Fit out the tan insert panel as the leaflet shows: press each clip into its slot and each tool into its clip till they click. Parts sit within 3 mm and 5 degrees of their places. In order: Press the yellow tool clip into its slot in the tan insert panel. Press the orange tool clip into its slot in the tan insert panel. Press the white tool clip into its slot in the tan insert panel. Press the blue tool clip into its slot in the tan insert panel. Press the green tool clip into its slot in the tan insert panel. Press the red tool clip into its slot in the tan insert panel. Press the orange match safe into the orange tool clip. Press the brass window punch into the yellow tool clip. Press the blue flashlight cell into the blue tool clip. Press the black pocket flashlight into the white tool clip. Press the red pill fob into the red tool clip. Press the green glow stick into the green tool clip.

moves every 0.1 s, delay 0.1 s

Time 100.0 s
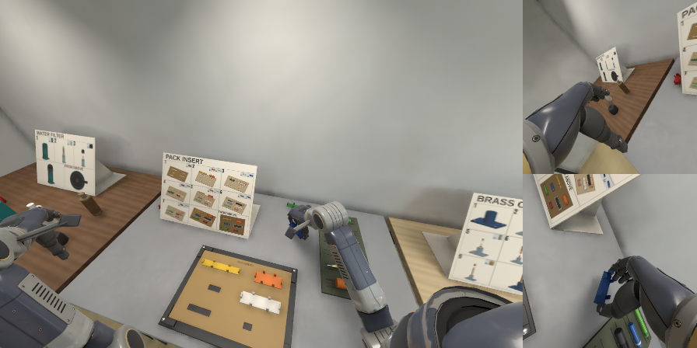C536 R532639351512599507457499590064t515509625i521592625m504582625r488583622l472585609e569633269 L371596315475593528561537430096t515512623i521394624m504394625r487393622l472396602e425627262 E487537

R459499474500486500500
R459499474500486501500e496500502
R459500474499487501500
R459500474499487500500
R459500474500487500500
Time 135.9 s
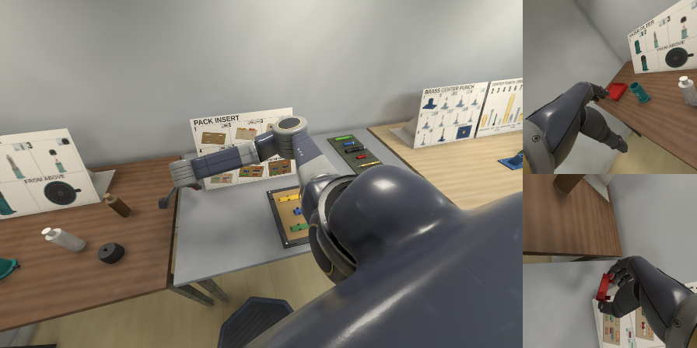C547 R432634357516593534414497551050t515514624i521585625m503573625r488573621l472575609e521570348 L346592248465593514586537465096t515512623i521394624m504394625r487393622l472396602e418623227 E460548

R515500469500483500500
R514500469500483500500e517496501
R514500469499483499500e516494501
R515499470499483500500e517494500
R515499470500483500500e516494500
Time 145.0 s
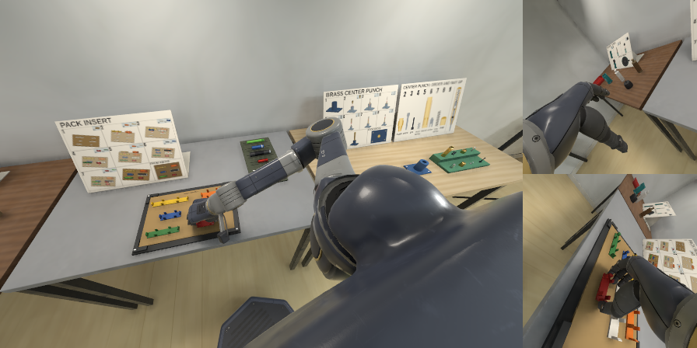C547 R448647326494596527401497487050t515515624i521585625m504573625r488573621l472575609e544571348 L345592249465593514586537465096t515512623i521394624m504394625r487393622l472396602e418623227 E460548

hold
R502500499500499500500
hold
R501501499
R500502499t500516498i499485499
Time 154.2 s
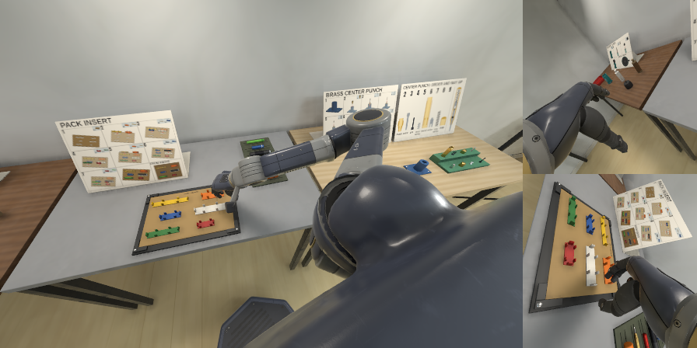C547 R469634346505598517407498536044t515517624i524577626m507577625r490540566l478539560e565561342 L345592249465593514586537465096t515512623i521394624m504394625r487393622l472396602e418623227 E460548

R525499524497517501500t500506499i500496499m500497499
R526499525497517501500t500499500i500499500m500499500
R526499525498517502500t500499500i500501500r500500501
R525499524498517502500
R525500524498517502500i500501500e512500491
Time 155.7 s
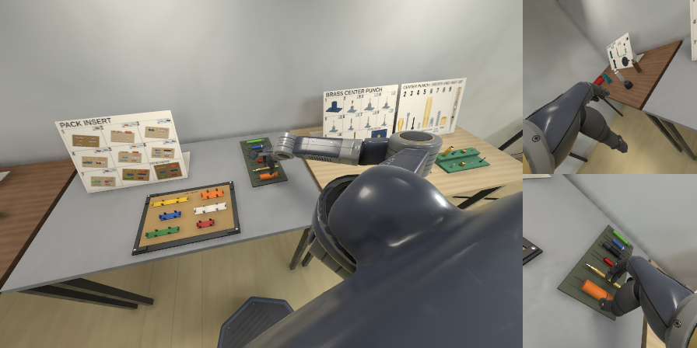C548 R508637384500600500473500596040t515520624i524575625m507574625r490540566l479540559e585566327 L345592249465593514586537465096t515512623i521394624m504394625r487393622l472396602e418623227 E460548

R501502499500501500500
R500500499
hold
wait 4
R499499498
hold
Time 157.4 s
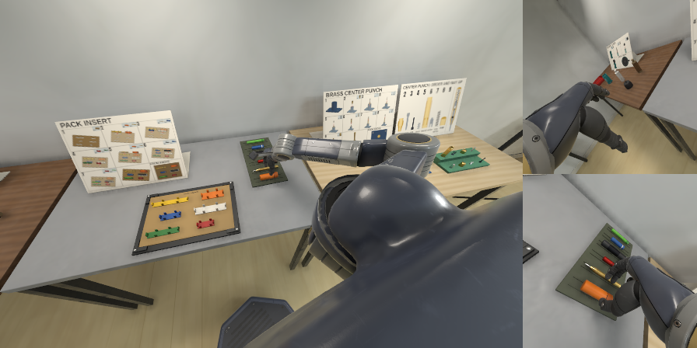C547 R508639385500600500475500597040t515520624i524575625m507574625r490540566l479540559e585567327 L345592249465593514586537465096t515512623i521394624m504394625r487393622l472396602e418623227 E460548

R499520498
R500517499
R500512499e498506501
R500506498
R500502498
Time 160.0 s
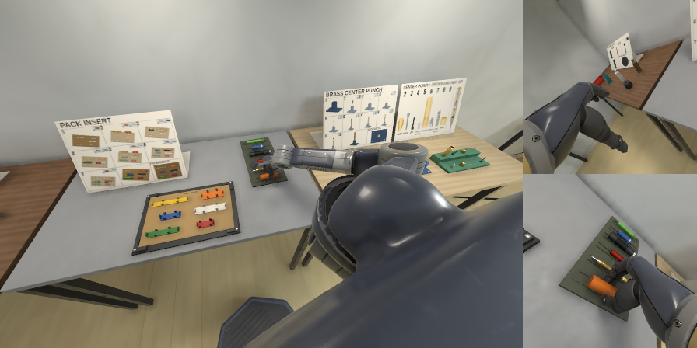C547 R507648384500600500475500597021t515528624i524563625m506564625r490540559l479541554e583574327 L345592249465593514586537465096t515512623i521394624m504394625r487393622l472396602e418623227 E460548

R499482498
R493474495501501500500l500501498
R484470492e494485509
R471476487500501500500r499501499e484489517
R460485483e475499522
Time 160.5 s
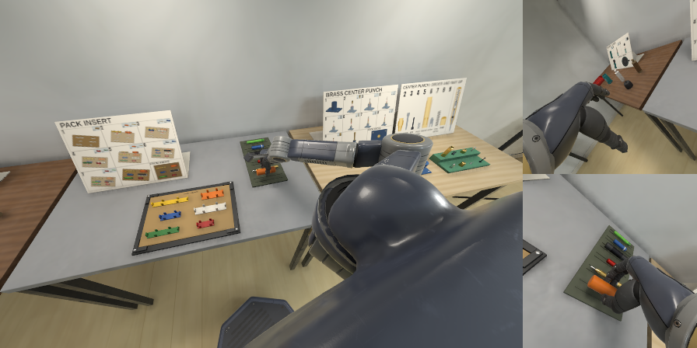C547 R502637382500600501476499597021t515528624i523564625m506564625r490541557l478542552e583569328 L345592249465593514586537465096t515512623i521394624m504394625r487393622l472396602e418623227 E460548

R455493481500501500500e468506524
R455498480500501500500r500502499e462507524
R455499480500501500500e460508522
R456499480500501500500e456506520
R456499480500501500500e454506517
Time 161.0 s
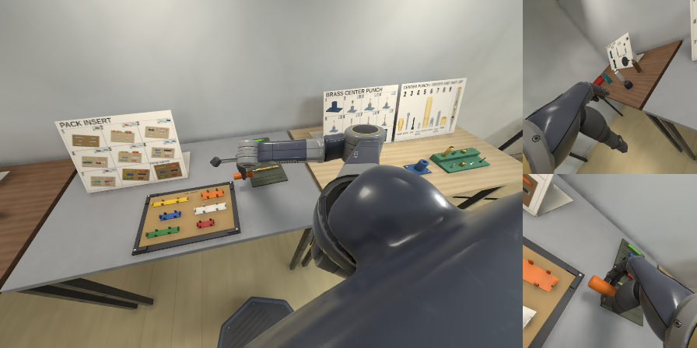C548 R477634371500600500478500597021t515528624i523564625m506564625r490543556l478542551e565571341 L345592249465593513586537465096t515512623i521394624m504394625r487393622l472396602e418623227 E460548

R455499480500501500500e452507514
R455501480500501500500e450508510
R457502481500501500500e452505507
R465504484500501500500
R475506488
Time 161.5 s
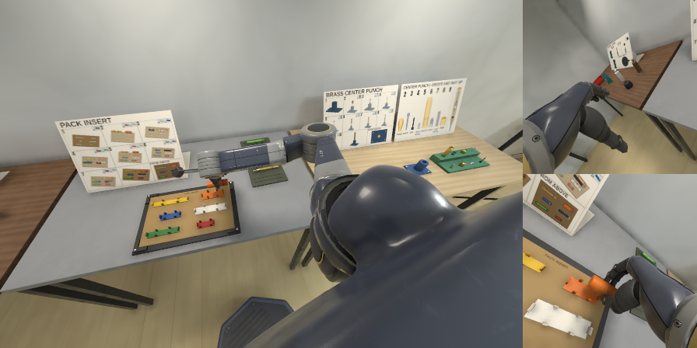C547 R453635361500600500480500598021t515528624i523564625m506564625r490543556l478542551e539574347 L346592248465593514586537465096t515512623i521394624m504394625r487393622l472396602e418622227 E460548

R487506493
R496506497
hold
hold
hold
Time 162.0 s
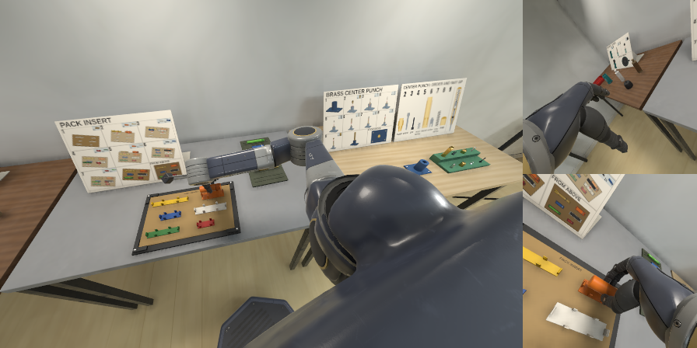C547 R447638359500600500480500598021t515528624i523564625m506564625r490543556l478542551e530576347 L346592248465593514586537465096t515512623i521394624m504394625r487393622l472396602e418623227 E460548

hold
hold
hold
R501500500
R501500500500501500500
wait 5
R501502499500499500500
R500505499
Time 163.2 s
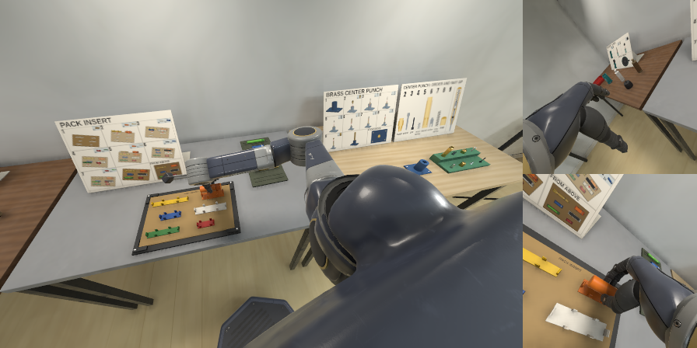C547 R448638359500600500481500598021t515528624i523564625m506564625r490543556l478542551e530577347 L346592248465593514586537465096t515512623i521394624m504394625r487393622l472396602e418623227 E460548

R500505499500499500500
R500504499
R501504500
R501505500
R501507499
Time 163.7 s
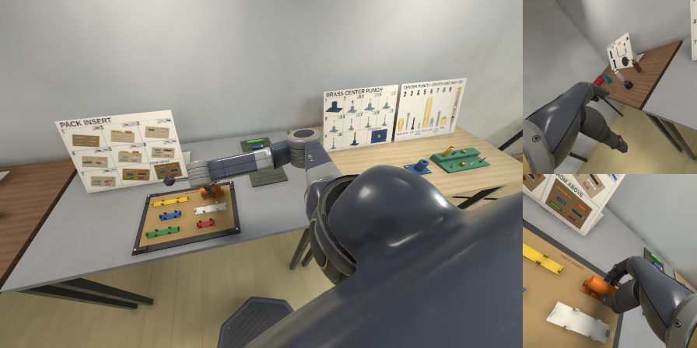C547 R447641359500600500479500598021t515528624i523564625m506564625r490543556l478542551e530578347 L346592248465593514586537465096t515512623i521394624m504394625r487393622l472396602e418623227 E460548

R501508499e499503499
R501508499e497502499
R501508499e498502499
R501507499
R501505500
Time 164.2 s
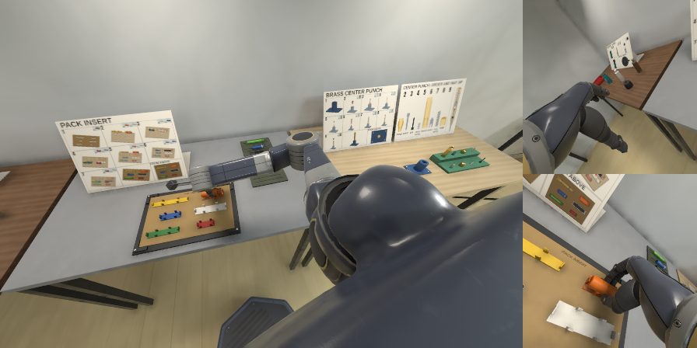C547 R448646359500600500479500598021t515528624i523563625m506564625r490543556l478542551e530580346 L346592248465593514586537465096t515512623i521394624m504394625r487393622l472396602e418623227 E460548

R501504500
R501505500
hold
hold
R501500500
R501496500
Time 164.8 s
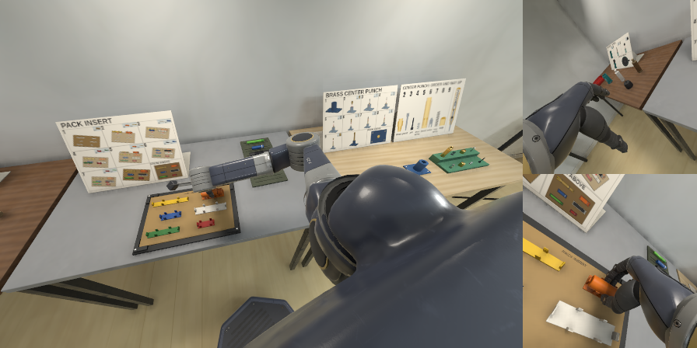C547 R447646359500600500479500598020t515528624i523563625m506564624r490543556l478542551e530581347 L345592249465593514586537465096t515512623i521394624m504394625r487393622l472396602e418623227 E460548

hold
R501497499
hold
R501497499
hold
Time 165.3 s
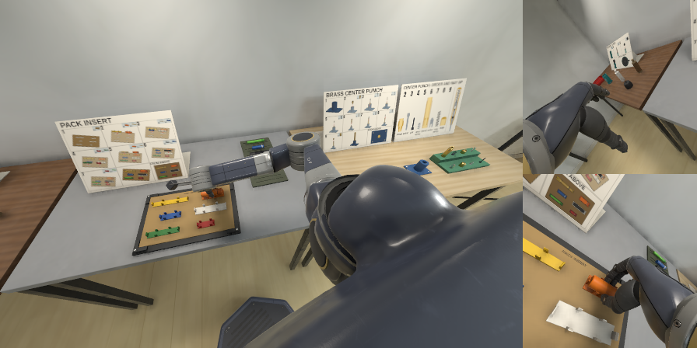C548 R448646359500600500479500598021t515528624i523563625m506564625r490543556l478542551e530580346 L346592248465593514586537465096t515512623i521394624m504394625r487393622l472396602e418623227 E460548

hold
hold
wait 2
R501500499t502517495i499491497m500493497
R501502499t500499500i500499500m500499500
Rt500499500i500501500m500501500
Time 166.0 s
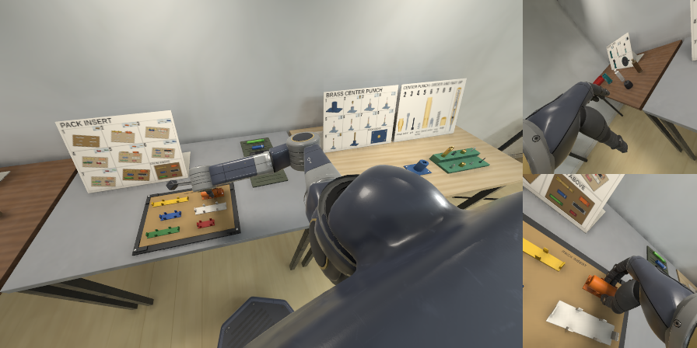C548 R448646359500600500479500598021t515528624i523564626m506564625r490543556l478542551e530580346 L346592248465593514586537465096t515512623i521394624m504394625r487393622l472396602e419623227 E460548

Rt500498500i500503500m500503500
Rt500497500i500504500m500504500
Rt500493500i500509500m500508500r500499502l500499501
Rt500494500i500507500r500497503l500500503
R501497499t500497500m500504500r500498506l500499504
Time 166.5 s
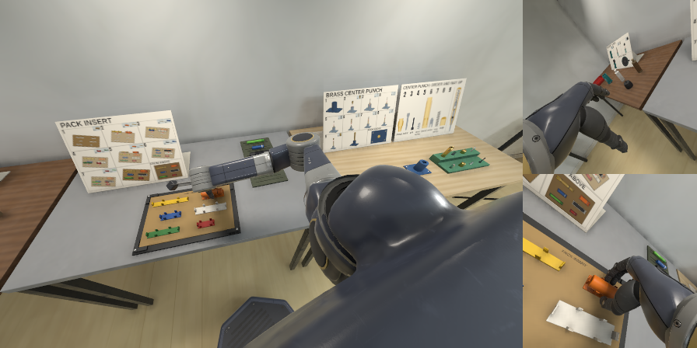C547 R448646359500600500479500598035t515522624i523571626m506571625r490542557l478541552e530581346 L346592248465593514586537465096t515512623i521394624m504394625r487393622l472396602e419623227 E460548

R501489499r500499504
R504481502l501497504e503490503
R513476508r500500502l501498503e514486504
R523476514l501499503e526485503
R533483521500499500500r500500502e536488500
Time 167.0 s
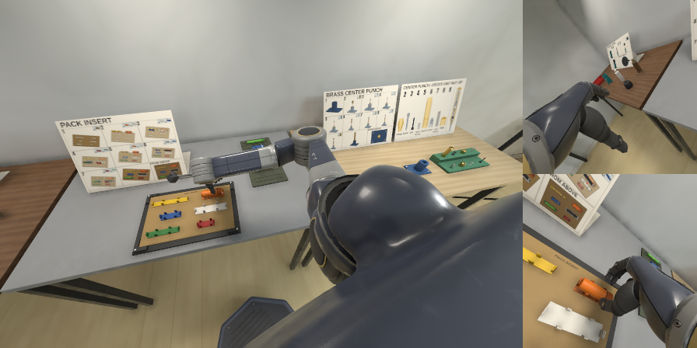C547 R451638361500600500479500598039t514520624i523574626m506573625r490540562l479539558e533576347 L346592248465593514586537465096t515512623i521394624m504394625r487393622l472396602e419623227 E460548

R540491526r500500502l500500502e543492496
R543496528500499500500r500500502l500500501e544495492
R543499528r500500502e542493490
R543500528500499500500e540495487
R543499528e535495486
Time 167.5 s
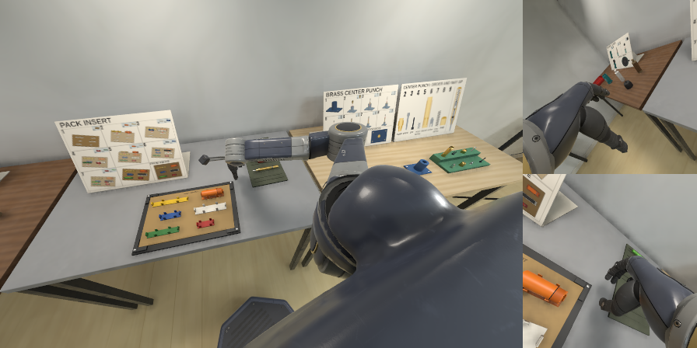C548 R473634376500600500477500597039t514520624i523574626m506573625r490540565l479539560e556571344 L345592248465593514586537465096t515512623i521394624m504394625r487393622l472396602e418622227 E460548

R543499528e533494485
R542500527500499500500e529494485
R542501527e525496485
R540504526e521499486
R531508520e514501490
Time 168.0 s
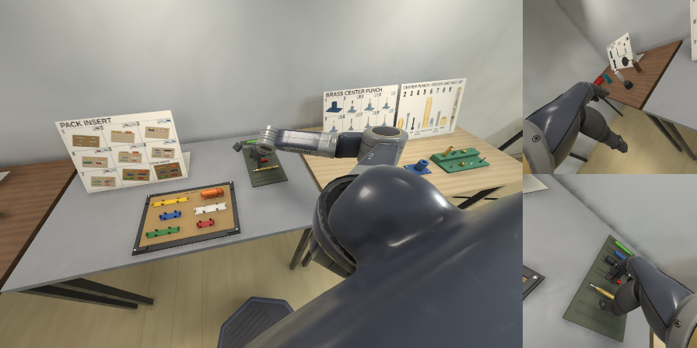C547 R497635393500600500476500597039t514520624i523574626m506573625r490540566l479539560e574569336 L345592249465593514586537465096t515512623i521394624m504394625r487393622l472396602e418623227 E460548

R520510513501500500500e507504494
R510509505e503504497
R503506500
R500502499500500500500
R500500499
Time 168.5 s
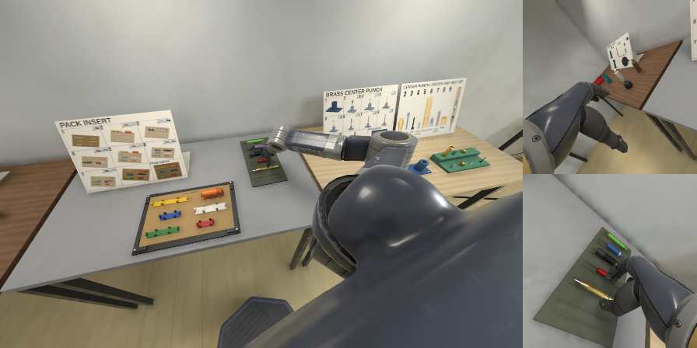C548 R505639398500600500476500597039t514520624i523574626m506573625r490540566l479539560e578570332 L345592249465593514586537465096t515512623i521394624m504394625r487393622l472396602e418623227 E460548

hold
hold
R499509498500499500500t501505500i501494500m500496500
R498518498
R499520499m500496500
R500517499t500503500i499498500
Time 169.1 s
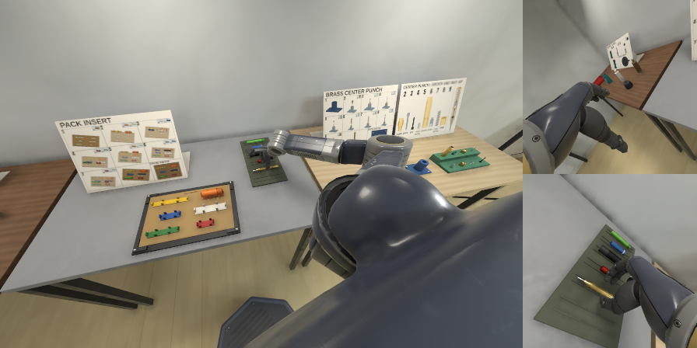C547 R504645397500600500475500597030t515524624i524568626m506570625r490540566l479539560e577573332 L345592249465593514586537465096t515512623i521394624m504394625r487393622l472396602e418623227 E460548

R500511498t501510498i499495499m500496499r500500498l500501498
R500506499t500501500i500499500m500499500r500500501l501500500
Ri500501500r500500501l500500501
hold
Ri500503500
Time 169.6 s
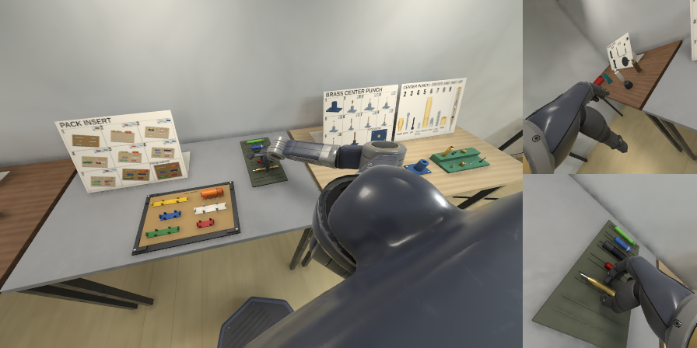C547 R504650398500600500475500597025t515527624i523566625m506567625r490540566l479539560e576577332 L345592249465593514586537465096t515512623i521394624m504394625r487393622l472396602e418623227 E460548

hold
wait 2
Rt500504500i500496500m500496500
hold
Rt500504500i500495500m500496500
Rt500504500i500495500m500496500
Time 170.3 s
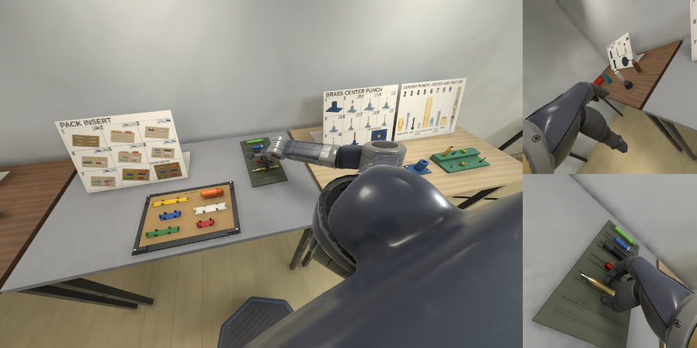C547 R504650398500600500475500597021t515529624i524565625m506564625r490540566l478539560e576577332 L345592249465593514586537465096t515512623i521394624m504394625r487393622l472396602e418623227 E460548

Rt500504500i500495500m500496500
Rt500504500i500495500m500496500
Rt500504500i500495500m500496500
Rt499500500i500497500m500496500
Rt500501500i500499500m501500500
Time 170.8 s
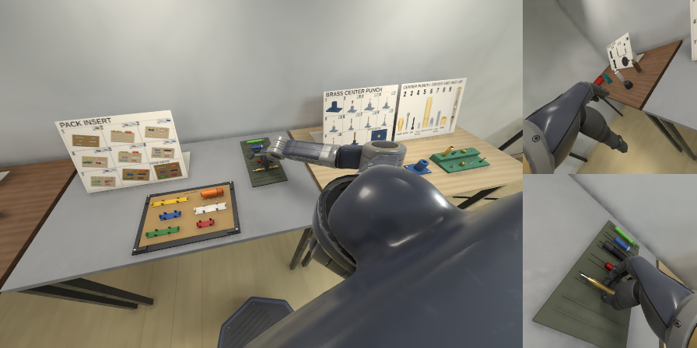C547 R504650398500600500475500597012t515532625i524559626m506559625r490540566l478539560e576576332 L345592249465593514586537465096t515512623i521394624m504394625r487393622l472396602e418623227 E460548

Rt501511497i499495498m500497498r500500499l501500498
R501500498t502521492i498491496m500493496r500500497l501500497
Rt503527489i498487495m499489495
Rt502524490m499489495r500500497l501500497
Ri497486495m499488495r500500497
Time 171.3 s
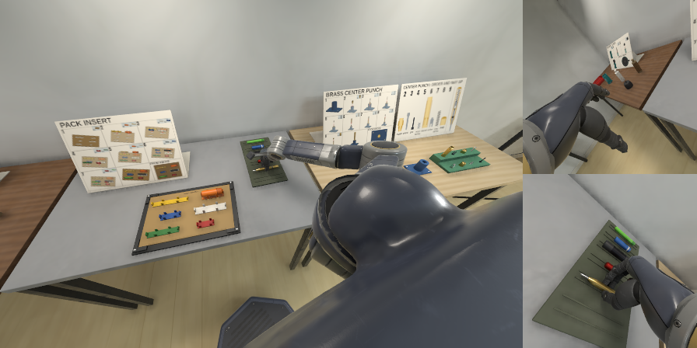C547 R504650397500600500475500597008t516535624i524558626m506558625r490540564l479539557e576577332 L345592249465593514586537465096t515512623i521394624m504394625r487393622l472396602e418623227 E460548

Rr500500497l501500498
R500500499i497486494m499488494r500500497l500500498
hold
R500495499t503523491r500500497l500500498e500496501
R500487499e501490502
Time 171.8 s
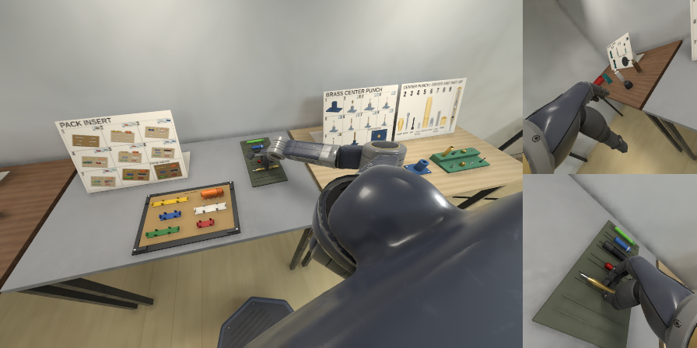C547 R504650397500600500475500597008t515535624i524558625m506558625r490540560l479539554e576577332 L345592249465593514586537465096t515512623i521394624m504394625r487393622l472396602e418623227 E460548

R497477497e501486503
R491468494i497487495r499501499l500501499e500483504
R480468489e494484508
R467477483e483490514
R458487479r500501499l500501499e475498517
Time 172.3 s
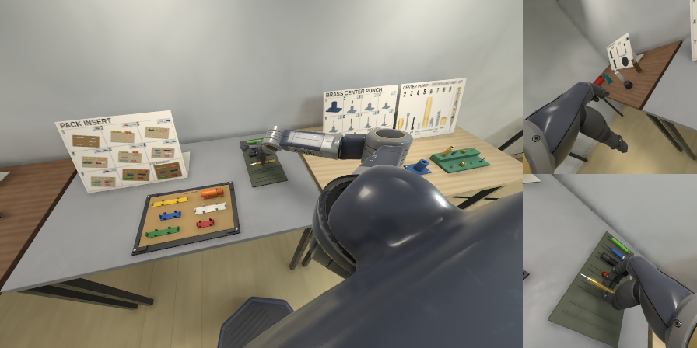C547 R497636394500600500475500597008t515535624i524558625m506558625r490541557l479540552e576569334 L345592249465593514586537465096t515512623i521394624m504394625r487393622l472396602e418623227 E460548

R455494477500501500500e469503518
R455498477e467505517
R455499477r500502499l500501499e463506516
R455499477e459504515
R455498477e457503513
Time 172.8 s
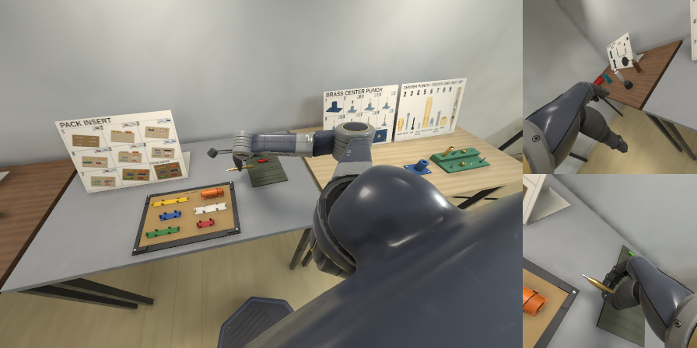C548 R472634382500600500476500597008t515535624i524558625m506558625r490542556l478542551e559570343 L345592248465593513586537465096t515512623i521394624m504394625r487393622l472396602e418623227 E460548

R456498477500501500500e456504510
R456499477e455505507
R455499477e453505504
R455499477e452503501
R456499477e452501498
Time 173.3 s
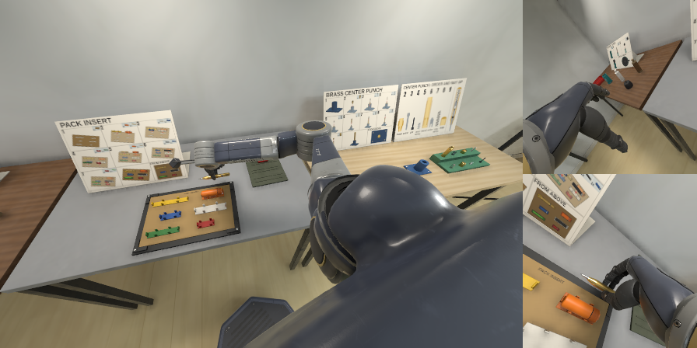C548 R447634369500600500477500597008t515535624i524558625m506558625r490543556l478542551e535572348 L346592248465593514586537465096t515512623i521394624m504394625r487393622l472396602e418623227 E460548

R456499477e453500495
R456499478501501501500e452501491
R456499478e451502487
R456501477e451503483
R456503477500500500500e454501480
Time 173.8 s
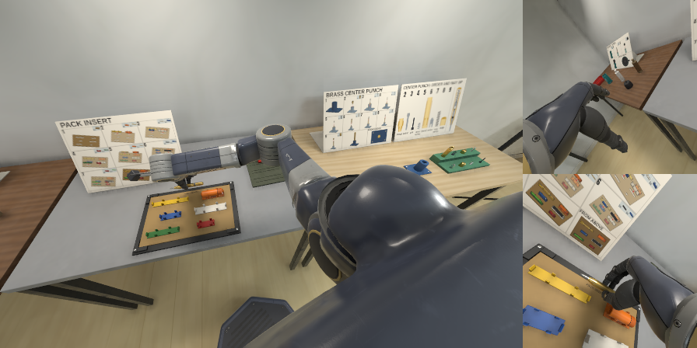C547 R422634357500600500478499597008t515535624i524558625m506558625r490543556l478542551e509573344 L346592248465593514586537465096t515512623i521394624m504394625r487393622l472396602e419623227 E460548

R463507480
R474511486
R486513492500501501500
R495510497
R500505500
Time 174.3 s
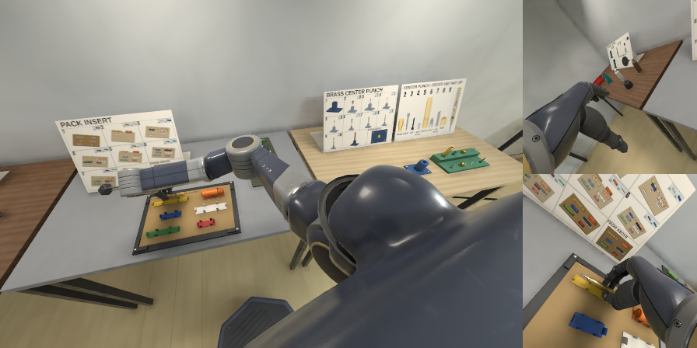C547 R406640349500600500479500598008t515535624i524558625m506558625r490543556l478542551e491575334 L346592248465593514586537465096t515512623i521394624m504394625r487393622l472396602e419623227 E460548

R502501501
hold
hold
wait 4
R501502500500499500500
R501505500
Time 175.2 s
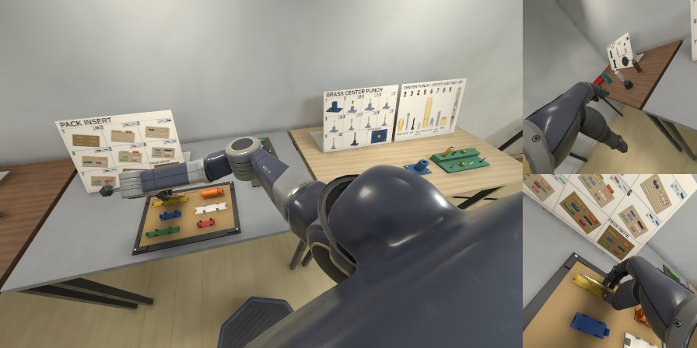C547 R406641349500600500479500598008t515535624i524558625m506558625r490543556l478542551e490576334 L346592248465593514586537465096t515512623i521394624m504394625r487393622l472396602e418623227 E460548

R502505500
R502504499
R501504499
R501504499
R501505500
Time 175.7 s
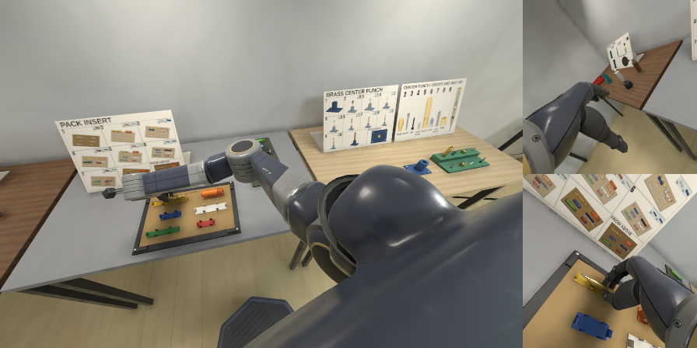C547 R406644349500600500478500598008t515535624i524558625m506558625r490543556l478542551e490578333 L346592248465593514586537465096t515512623i521394624m504394625r487393622l472396602e418623227 E460548

R501505500
R501505499
R502504499
R502504499
R501504500
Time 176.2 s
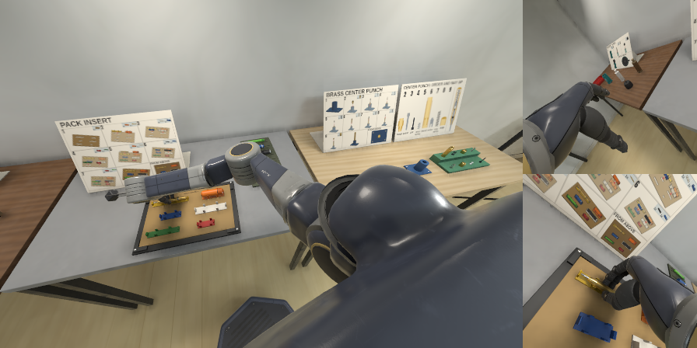C547 R406647349500600500478500598008t515535624i524558625m506558625r490543556l478542551e490579333 L346592248465593514586537465096t515512623i521394624m504394625r487393622l472396602e418623227 E460548

R501505500
R501506499
hold
hold
hold
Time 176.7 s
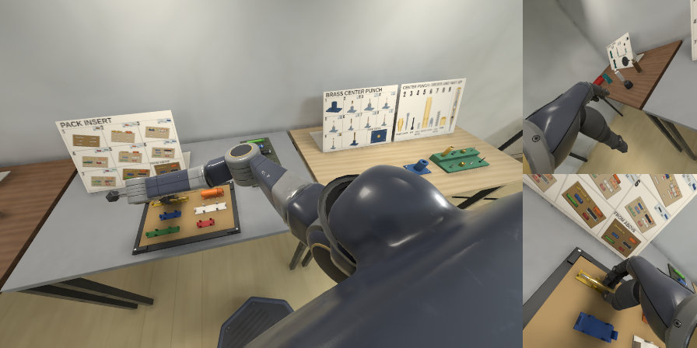C547 R406648350499600500478499598008t515535624i523558625m506558624r490543556l478542551e489580333 L345592249465593514586537465096t515512623i521394624m504394625r487393622l472396602e418623227 E460548

R501500500e498496500
R501496499
R501496499
hold
hold
